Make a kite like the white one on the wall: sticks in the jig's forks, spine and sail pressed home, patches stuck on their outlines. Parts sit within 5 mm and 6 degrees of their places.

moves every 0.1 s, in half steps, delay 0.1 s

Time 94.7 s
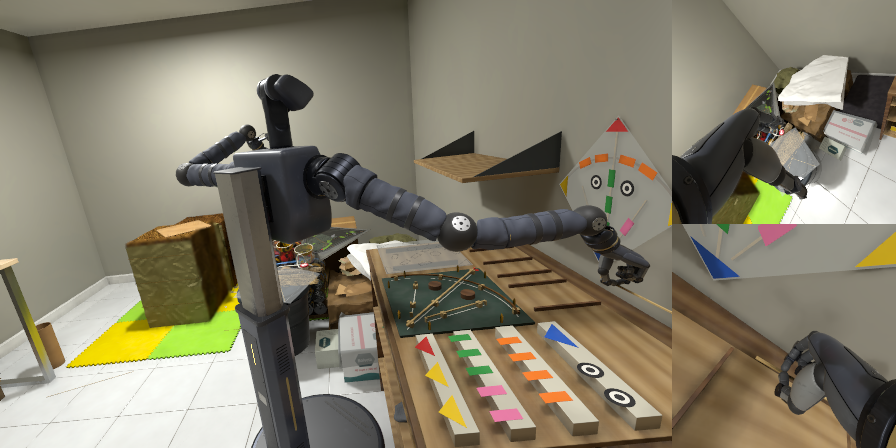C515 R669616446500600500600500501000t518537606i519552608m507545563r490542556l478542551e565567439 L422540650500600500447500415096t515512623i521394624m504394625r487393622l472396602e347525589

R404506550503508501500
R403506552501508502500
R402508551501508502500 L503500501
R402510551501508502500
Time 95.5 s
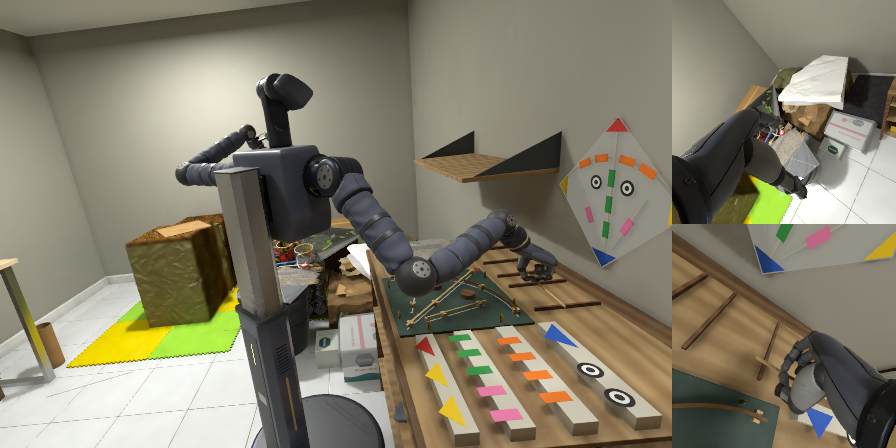C515 R629619467501600501599499489000t518537606i519552608m507545563r490542556l478542551e536586427 L422540649500600500447500415096t515512623i521394624m504394625r487393622l472396602e347525589

R402508555501508502500
R404508554501506502500
R404510554501506502500e458526511
R404510554501508502500e459524513
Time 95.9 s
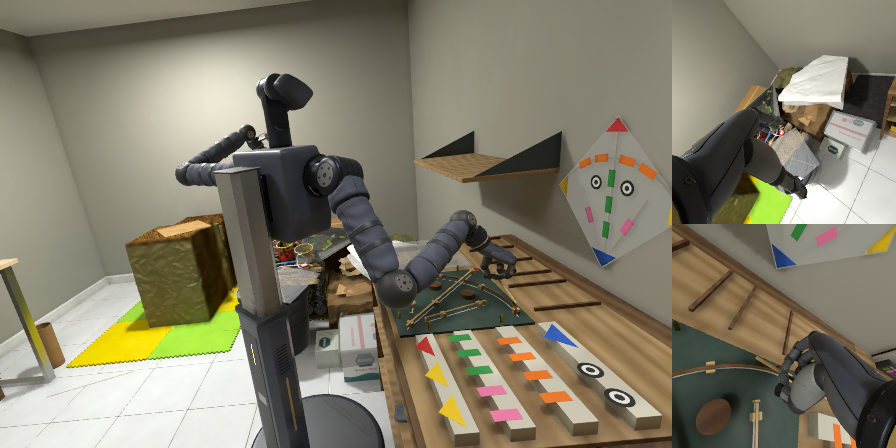C515 R608620479501600502599499484000t518537606i519552608m507545563r490542556l478542551e526593429 L422540650500600500447500415096t515512623i521394624m504394625r487393622l472396602e347525589

R404508554501508502500
R406508553501508502500
R405508551501508502500
R403508552501508502500
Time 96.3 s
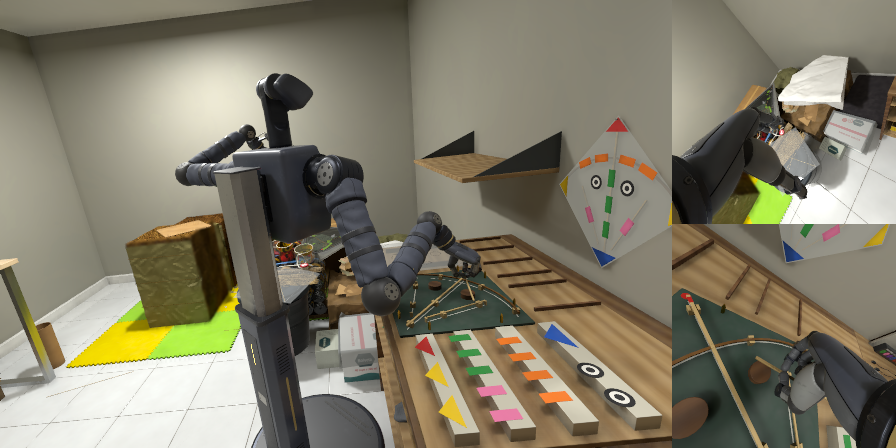C515 R587622490501600502598500478000t518537606i519552608m507545563r490542556l478542551e516598433 L422540650500600500447500415096t515512623i521394624m504394625r487393622l472396602e347525589

R403508552502506499500e459522529
R405508551502506499500e459520529
R409514547501506502500e458518532
R419520543501506502500e458516532
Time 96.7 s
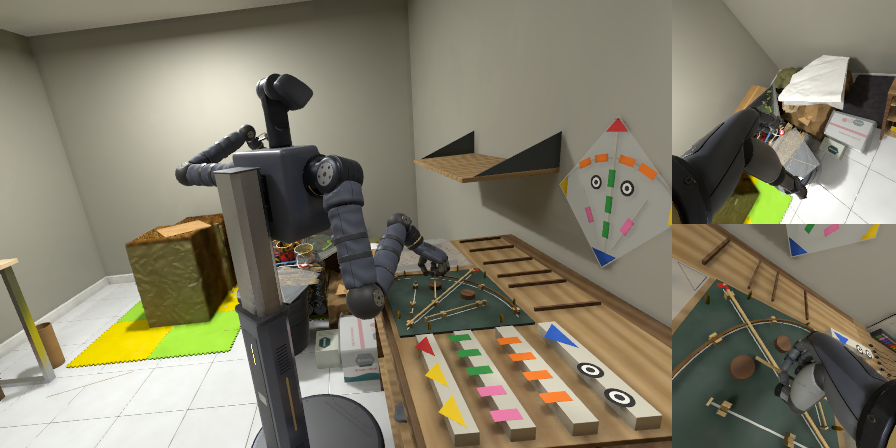C515 R567624502502600503596499473000t518537606i519552608m507545563r490542556l478542551e507603439 L422540650500600500447500415096t515512623i521394624m504394625r487393622l472396602e347525589

R447534529e465508516
R477544511e477498500
R494532501
R500512500501500502500
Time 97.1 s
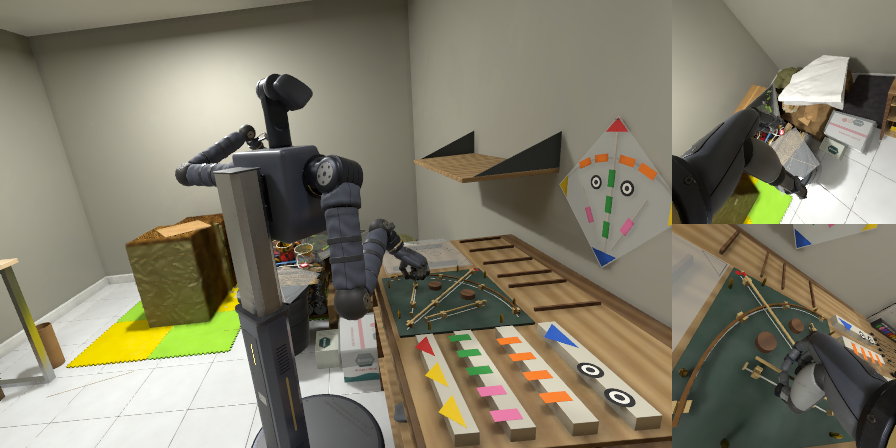C515 R555631508501600503595500470000t518537606i519552608m507545563r490542556l478542551e499605442 L421540650500600500447500415096t515512623i521394624m504394625r487393622l472396602e347525589

hold
hold
R498510501
R497520499502500499500
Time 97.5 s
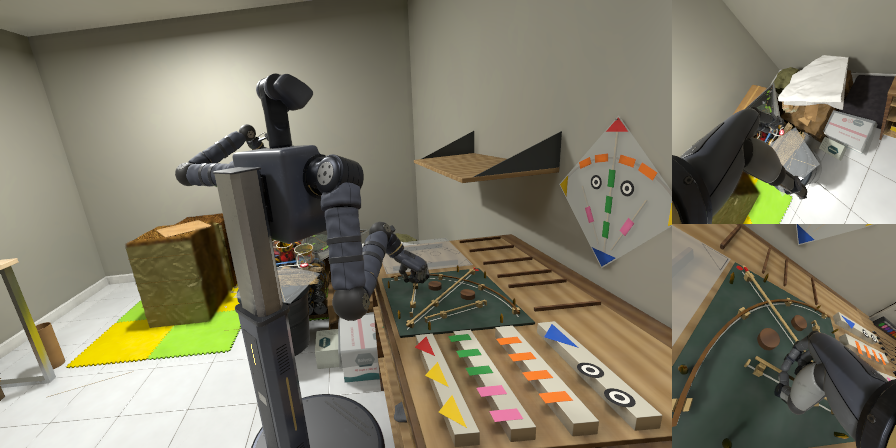C515 R555632508501600504595500470000t518537606i519552608m507545563r490542556l478542551e499605442 L422540650500600500447500415096t515512623i521394624m504394625r487393622l472396602e347525589

R497522499
R499518498t500505498i501494496
R500514500
R500510500
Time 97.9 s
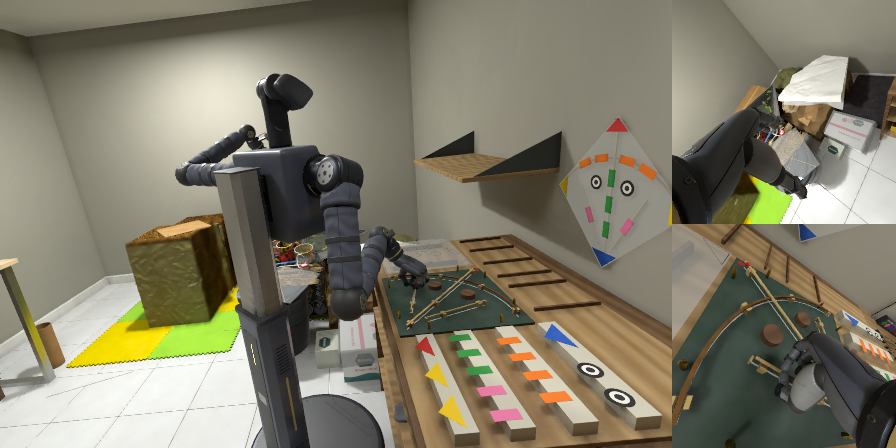C515 R554636508501600505595500470000t517537606i519552608m507545563r490542556l478542551e497604441 L422540650500600500447500415096t515512623i521394624m504394625r487393622l472396602e347525589

R500506500
hold
hold
hold
